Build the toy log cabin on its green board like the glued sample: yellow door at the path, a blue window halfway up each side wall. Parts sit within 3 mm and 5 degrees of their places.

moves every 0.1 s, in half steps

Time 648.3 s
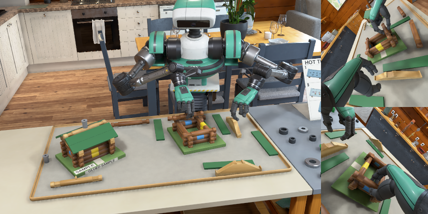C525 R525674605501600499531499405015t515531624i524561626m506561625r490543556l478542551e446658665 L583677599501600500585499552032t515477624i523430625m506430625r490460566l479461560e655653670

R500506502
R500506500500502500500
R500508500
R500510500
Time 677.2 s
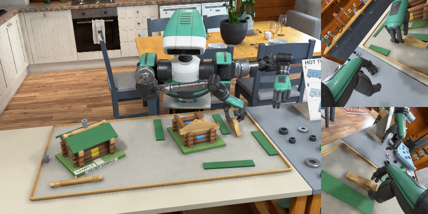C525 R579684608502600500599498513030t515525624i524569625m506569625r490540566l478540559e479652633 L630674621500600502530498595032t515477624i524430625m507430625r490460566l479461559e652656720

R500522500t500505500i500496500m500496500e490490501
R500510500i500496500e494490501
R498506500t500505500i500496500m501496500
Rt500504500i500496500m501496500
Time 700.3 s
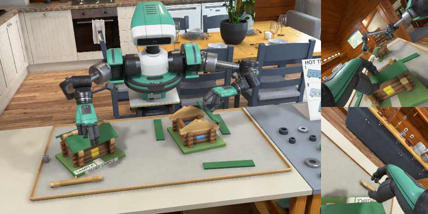C525 R432659528500600499527499404028t515525624i523568625m506568625r490540566l479539559e391643622 L547663594450586489582551527023t515471623i524435625m507432625r490457556l478458551e610650683

R426540434498510500500
R428546436500510500500 L500498500
R441558444500508502500
R452570455498506502500
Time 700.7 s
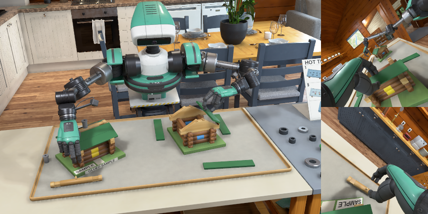C525 R416671514500600500520500402028t515525624i523568625m506568625r490540566l479539559e398643618 L547663594450586489582551527023t515471623i524435625m507432625r490457556l478458551e610650683

R473576473
R491574489e496526504
R500560498 Le502494502
R500542502
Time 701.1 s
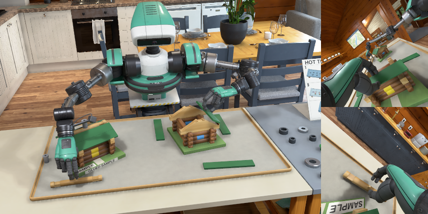C525 R414685511500600499519499402028t515525624i523568625m506568625r490540566l479539559e399648618 L547663594450586489582551527023t515471623i524435625m507432625r490457556l478458551e610650683

R502518500
R502506500
hold
hold
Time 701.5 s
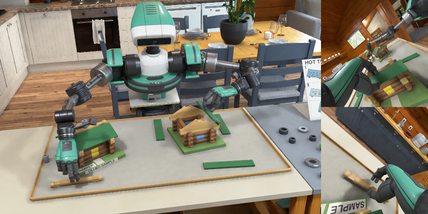C525 R414687511500600499519499402028t515525624i523568625m506568625r490540566l479539559e399649618 L547663594450586489582551527023t515471623i524435625m507432625r490457556l478458551e610649683

R500512502 L498506500502496498500
R502524502 L494512499503494494500
R502528502 L496516500
R500522502t500503500i500497500m500498500 L498514502500498498500
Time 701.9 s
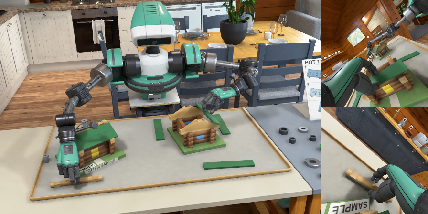C525 R414691512500600499519499402028t515525624i523568625m506568625r490540566l479539559e398651619 L547666594453587489582548530023t515471623i524435625m507432625r490457556l478458551e610649683

R500516502t500506500i500495500m500495500 L500512502
R500508502i500495500 L500508502
R500504502t500505500i500495500m500495500 L502506500
Rt500505500i500495500m500495500 L504504500
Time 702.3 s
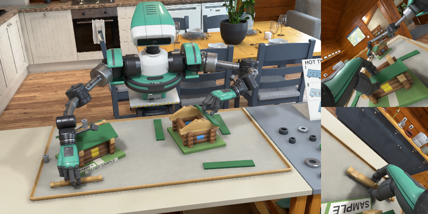C525 R414693512500600499519499402018t515530625i523563626m506563625r490540566l479539559e398652619 L547668594452587489582549530023t515471623i524435625m507432625r490457556l478458551e610650684

Rt500501500i500499500m501500500
Rt501505498i500498499m500499499r500500499
Rt501509497i500496498m500497498r500500497l500500498
Rt501512496i499494498m499495498l501500497
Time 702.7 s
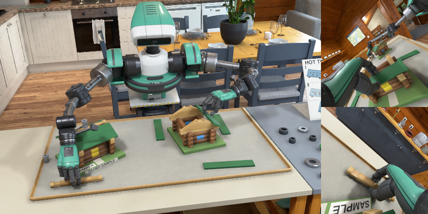C525 R414693512500600499519499402016t515531624i524563625m506563625r490540564l479539558e398652619 L547668594452587489582549530023t515471623i524435625m507431625r490457556l478458551e610650684

R500496500t501513496i499493498m500494498r500500497
R500480500t502517495i499491498m500492497r500500497l501501497 Lt501497499i500500499m499502499r500501502l500501501
R500460500i499491497r500500497 Lt500503500i500496500m499499500r500501504l500501503
R500436500t502517494i499491497m499491496r500500497l500500498 L500496502t500508501i500493501m500496501r500503507l501502507
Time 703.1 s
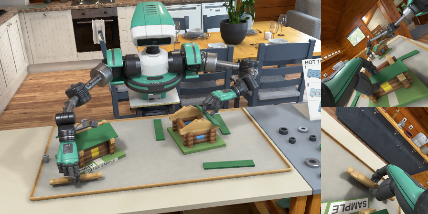C525 R414688512500600499519499402015t515532624i524562625m507562625r490540561l479540555e398651619 L547668594453587489582549530025t515472623i524433625m506431625r490458559l478459553e610650684

R502418502r500500497l500500498 L500490502t500509501m500495501r500502508l501501505
R511406509500496500500l500500498 L502474502
R524404517500490500500i498491497r500501497l500501498 L504464504500500496500t500503500m500499500r500500502l500500502
R549422533500478500500 L512464519503504488500r500500501
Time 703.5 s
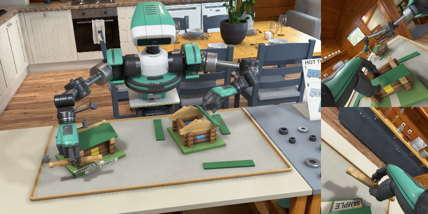C525 R418669514500600499524499403015t515532624i524562625m506562625r490540558l479540553e398644618 L548663595454588489583547530037t515479624i524428626m506427626r490460565l478460558e610649684

R573446550500468500500e477494512 L522474536504510478500t500499500
R586466559500464498500m500492497r500501499l500501499e474502513 L533490550505514470500l500500501
R590474562500462498500 L536506556507516467500m500501500
R592478562502462498500 L538524560508516465500
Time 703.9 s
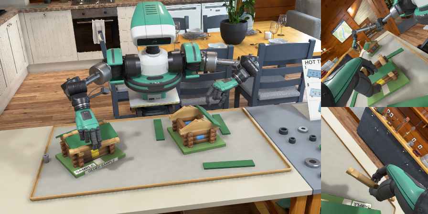C525 R435662526501600498548498412015t515532624i523562625m506562625r490541557l478541552e394644620 L555662606473596497593527523036t515479624i524428626m506428626r490460566l478460559e611645687

R592482562502462500500r499501499l500501499 L538544560506516464500l501501501
R594480560500460500500 L535568554503514468500
R592482562500460498500 L530586545503512472500
R592484562502462498500 L522588536502510478500
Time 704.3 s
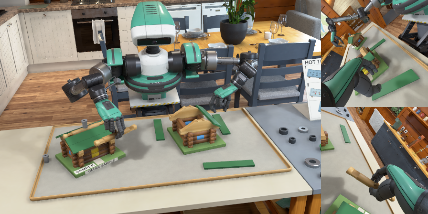C525 R454658539501600498570498429015t515532624i523562625m507562625r490542556l478542551e394646620 L563677616494600500599505514036t515478624i524428626m506428626r490460566l479461560e612643694

R592486562502462498500e519498490 L517578528502508484500
R594486562502460500500 L511560515501504490500
R592486562500460500500 L505544509
R594488560500462498500 L500524504500502498500
